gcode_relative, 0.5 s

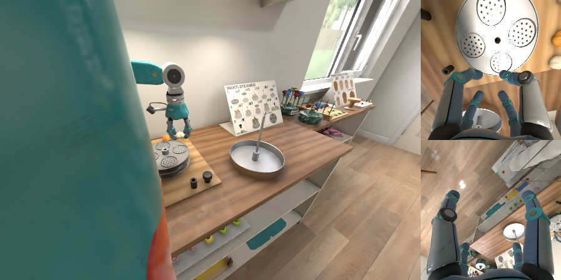R 412 -74 505, 0 0 -100, 0 100 0, 126, tips 0 -73 123, 72 0 123, 0 72 123, -72 0 123. L 258 555 155, 0 1 -100, -49 87 1, 43, tips 0 29 123, 28 0 123, 0 -28 123, -28 0 123. Base. Head 60 32. Camera 121 78 428, 42 74 -53, 87 -50 0

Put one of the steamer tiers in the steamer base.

T2 G91 G1 X-59.1 Y31.4 Z-24.8 A0.1 B-0.2 C14.8 S43.5
